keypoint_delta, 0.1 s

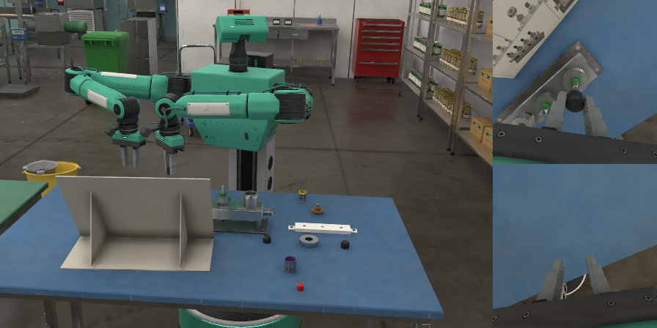R -409 663 1793, 1 100 0, -93 1 36, 33. L -233 603 1583, 0 100 0, -55 0 83, 25. Base. Camera 1634, 1 34 94, 100 -2 0

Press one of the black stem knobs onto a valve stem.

R500500500500500500500500500 L500500500508500488492500512 B500500500
